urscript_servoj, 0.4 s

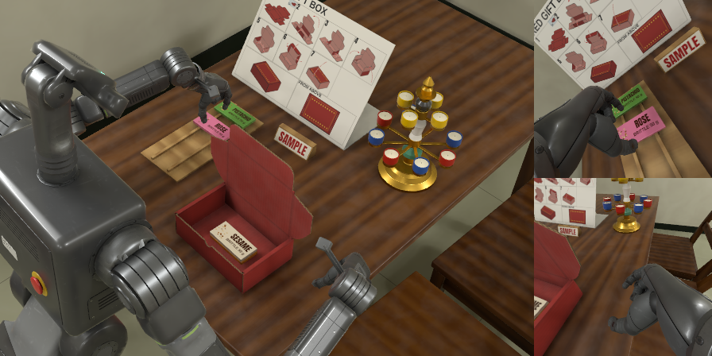R joints 11 33 -2 103 61 -68 18, 464 -234 72, -7 59 -81, 100 5 -4, 38, tips 16 10 124, 15 84 125, 7 44 74, -10 41 66, -22 39 60. L joints 41 34 -27 78 31 -68 20, 608 326 70, 0 0 -100, -100 -7 0, 39, tips 15 -10 124, 15 -83 125, 6 -44 74, -10 -40 66, -22 -39 60. Torso joints 287. Base. Camera -399 -896 1468, 49 49 -72, 74 -67 5
servoj([0.1861, 0.5796, -0.0330, 1.8038, 1.0674, -1.1790, 0.3213]) # right
rq_move(153) # right
set_thumb([0.016, 0.010, 0.124]) # right
set_index([0.015, 0.084, 0.125]) # right
set_middle([0.007, 0.044, 0.074]) # right
set_ring([-0.010, 0.041, 0.066]) # right
set_little([-0.022, 0.039, 0.060]) # right
servoj([0.7238, 0.5896, -0.4693, 1.3638, 0.5399, -1.1862, 0.3557]) # left
rq_move(152) # left
set_thumb([0.015, -0.010, 0.124]) # left
set_index([0.015, -0.083, 0.125]) # left
set_middle([0.006, -0.044, 0.074]) # left
set_ring([-0.010, -0.040, 0.066]) # left
set_little([-0.022, -0.039, 0.060]) # left
set_torso([0.287])
set_base([0.000, 0.000, 0.0000])

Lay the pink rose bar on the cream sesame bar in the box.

rq_move(152) # right
set_middle([0.007, 0.044, 0.075]) # right
servoj([0.7229, 0.5862, -0.4715, 1.3670, 0.5346, -1.1873, 0.3608]) # left
rq_move(153) # left
set_index([0.015, -0.084, 0.125]) # left
set_ring([-0.010, -0.040, 0.065]) # left
set_little([-0.021, -0.039, 0.059]) # left
set_base([0.000, 0.000, -0.0001])
